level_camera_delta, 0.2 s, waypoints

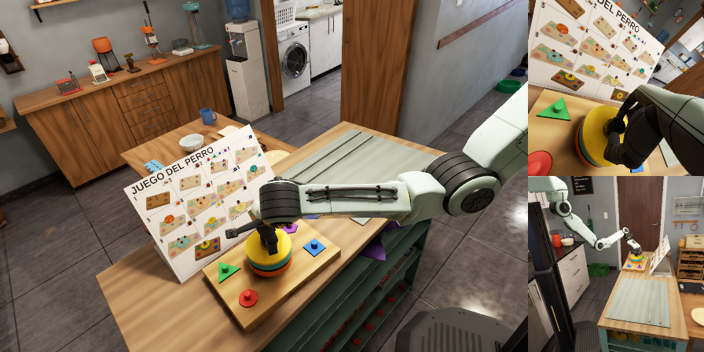R -66 580 503, -1 100 0, -21 0 98, 16, tips 22 32 129, 23 80 131, 8 54 76, -13 52 68. Base. Camera 1590, -8 59 80, 99 13 0

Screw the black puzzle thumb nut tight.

R499501501500490499501t500499500i500500500m500500500r500499500 B500500500
